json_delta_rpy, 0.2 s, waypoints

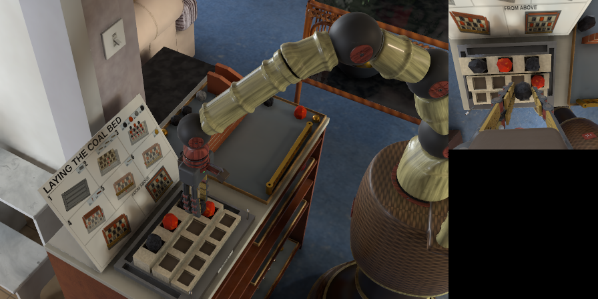R 617 250 142, 0 -1 -100, -24 -97 1, 40. Base. Camera 297 1135 1369, 18 -65 -73, -96 -28 1

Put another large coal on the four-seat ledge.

{"arm": {"position": {"x": 3.9, "y": 17.2, "z": -55.5}, "rotation": {"roll": 0.6, "pitch": -0.2, "yaw": 0.2}, "grip": 0.24}, "base": {"forward": 0.8, "left": -0.3, "turn_left": 0.0}}
